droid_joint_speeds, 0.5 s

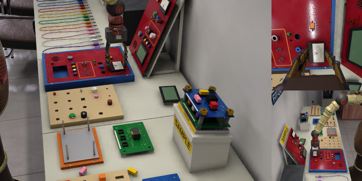R joints -27 55 19 76 0 29 -78, 616 300 876, 0 0 -100, 97 26 0, 61. Torso joints 414. Base. Camera 736 -1279 1744, -2 84 -54, 100 3 1

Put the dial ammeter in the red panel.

[0.00, 0.09, 0.00, -0.07, 0.00, -0.01, 0.00, 0.61, -0.001, 0.000, 0.000, 0.000]
